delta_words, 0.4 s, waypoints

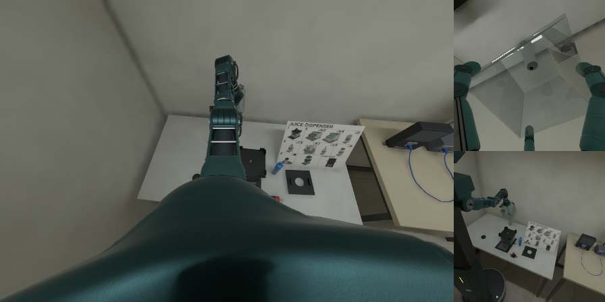R 30 593 609, 2 90 44, -46 -38 80, 148, tips 0 -93 146, 78 45 147, -81 47 145. Base. Camera 929, 0 88 47, 100 0 0

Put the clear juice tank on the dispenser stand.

R right 46 up 9 near 26 tipnear 7 ccw 24 tipright 4t499532508i463477508m542469509 B500500500
